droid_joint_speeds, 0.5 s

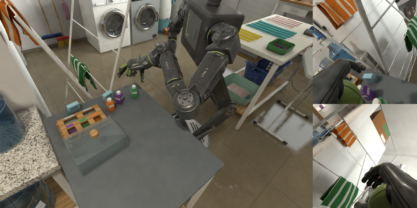R joints -5 55 -70 103 -98 -82 134, 335 -260 819, 91 -1 -42, 42 -1 91, 45, tips 15 17 125, 21 77 125, 4 77 125, -12 77 122, -28 79 110. L joints 57 42 -74 138 15 -91 74, 419 89 974, 28 -4 -96, -95 16 -28, 96, tips 15 12 123, 24 -104 125, 7 -106 126, -10 -41 66, -21 -39 60. Torso joints 448. Base. Camera 471 817 1495, -19 -69 -70, -98 20 6

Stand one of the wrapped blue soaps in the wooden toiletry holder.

[0.00, 0.00, 0.00, 0.00, 0.00, 0.00, 0.00, 0.53, 0.000, 0.000, 0.000, 0.000, 0.000, 0.000, 0.000, 0.000, 0.000, 0.000, 0.000, 0.000, 0.000, 0.000, 0.000, 0.08, 0.04, 0.23, -0.29, 0.29, -0.05, 0.02, 0.25, 0.000, -0.038, 0.005, 0.000, 0.027, 0.003, 0.001, 0.026, -0.002, 0.000, 0.000, -0.002, 0.000, 0.000, 0.000, 0.000, 0.000, 0.000, 0.000]
